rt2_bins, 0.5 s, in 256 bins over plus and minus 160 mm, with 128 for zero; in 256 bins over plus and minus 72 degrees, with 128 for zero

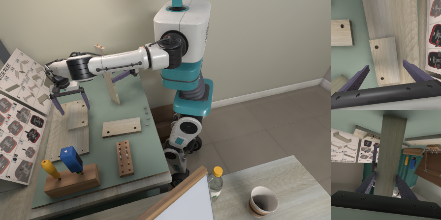R 432 98 958, 42 91 0, -91 42 0, 70. L 580 271 846, 0 0 -100, 85 52 0, 124. Base. Camera -105 863 1534, 20 -69 -69, -97 -25 -4

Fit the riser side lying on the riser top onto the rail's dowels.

0 128 128 128 128 128 128 136 128 128 113 128 128 128 7 128 128 128
